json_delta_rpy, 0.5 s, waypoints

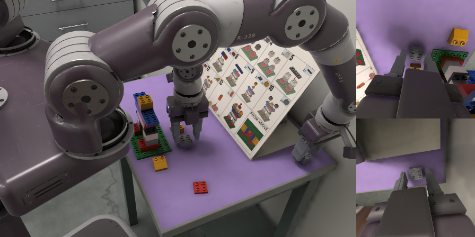R 527 -369 35, 5 20 -98, 97 -26 0, 45. L 332 -129 34, 0 0 -100, -90 43 0, 45. Base. Camera -99 -580 649, 50 56 -67, 76 -66 2

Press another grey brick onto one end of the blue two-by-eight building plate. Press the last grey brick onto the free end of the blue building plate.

{"right": {"position": {"x": -0.3, "y": -0.4, "z": -14.3}, "rotation": {"roll": -0.1, "pitch": -0.2, "yaw": 0.0}}, "left": {"position": {"x": -0.2, "y": -0.3, "z": -15.0}, "rotation": {"roll": -0.1, "pitch": -0.1, "yaw": 0.0}}}
